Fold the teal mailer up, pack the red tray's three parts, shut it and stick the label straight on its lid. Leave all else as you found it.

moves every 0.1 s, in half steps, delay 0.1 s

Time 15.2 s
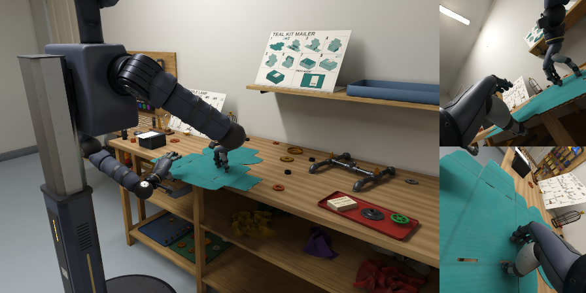C519 R503647593509599507448499586052t515511624i520577625m504580626r488581622l473583609e510578495 L452640578537545581481590459096t513511623i521398626m504399625r488398622l472399604e364610563

Rt500503501 L535426552473504508500t504494502
Ri501506501 L545438564471504506500t505492503
L551460577468506503500t506491503
Rt500503501i502507501 L555480584465508499500t506490503e510490551
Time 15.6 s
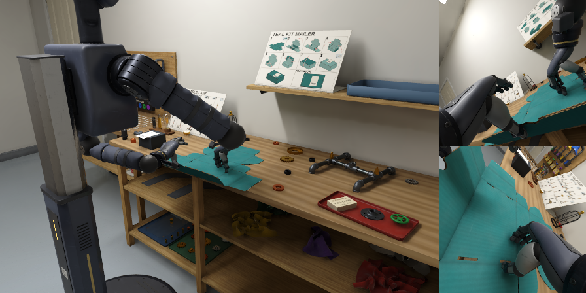C519 R503647593510599507448499586052t515512624i520578625m504580626r488581622l473583609e510578495 L458626587536562569475578443096t512513622i521398626m504399625r488398622l472399604e360610571

Rt500503500 L552504583462508498500t506490503e512488551
Ri502507501 L549522580462508498500t505490503e512488544
Rt499503500 L544534569466508499500t505491503e510490537
Ri501508501 L539540558471508500500e510490530
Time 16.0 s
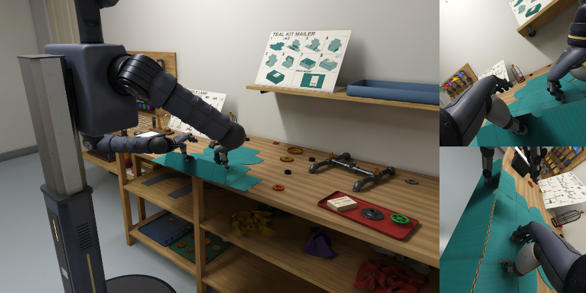C519 R503647593509599507449499586052t516513624i521578625m504580626r488581622l473583609e510578495 L468628602541578548471561426095t515509624i521398626m504399625r488398622l472399604e363607580

L531544545474506503500e513492523
Ri501508501 L525542537481504505500
Rt499503500i502508500 L518540526491500505500t505489503
Rt499502500i503508500 L512536522499498502500t506487504
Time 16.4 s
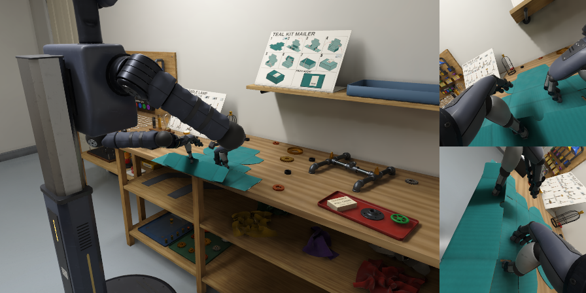C519 R503647592510599507449499586051t515514624i520579625m504580626r488581622l473583609e510578495 L472633608541586531466546418096t514513622i521398626m504399625r488398622l472399604e365605586

L511532516t506484504
Ri503507501 L507522510508496498500t506484504
L496502495519494495500t506483504
L485482477529492494500t506483504
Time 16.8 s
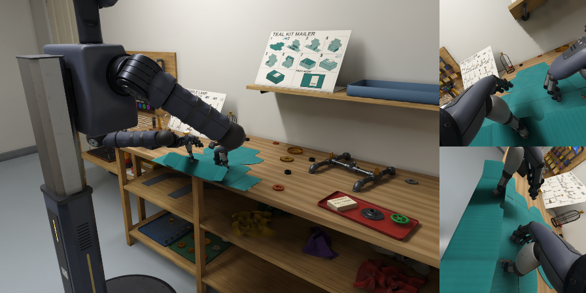C519 R503647592510599507449499586052t515514624i521580625m504580626r488581622l473583609e510578495 L472634608540586530466545417096t515511623i521398626m504399625r488398622l472399604e365605586

Ri502508501 L477468461538490494500t507485503
L469464446540490495500t504490501e490510465
L463474435539490499500t502497500e492510463
L460488438536490502500t500501500e491510461
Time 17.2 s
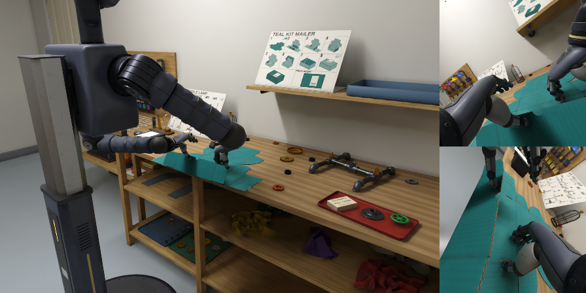C519 R503647592509599507449499586052t516513624i522580625m504580626r488581622l473583609e510578495 L466627599540575553472565429083t521496626i521398626m504399625r488398622l472399604e362607580

Rt498502501 L461504457522492504500t498504500e483508469
L461514480505494509500t496506499e475502484
Ri501508501 L463522510485496513500t495507499
L466528534473498514500t496507499
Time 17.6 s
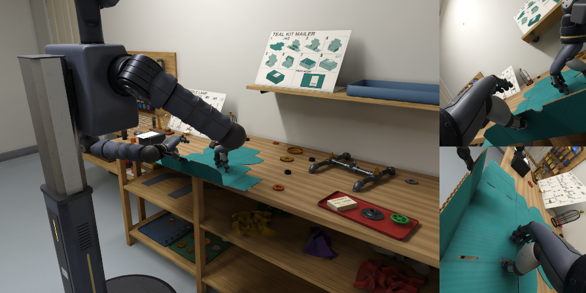C519 R504647592509599507449499586051t516514625i522580626m504580626r488581622l473583609e510578495 L458626591535569564473572437086t519500626i521398626m504399625r488398622l472399604e359609575

Rt497501500 L465530547467500515500t497506499
Ri501509500 L461530554464502514500
L451530563466504512500e439474548
Ri501510500 L443532572470506510500e430464561
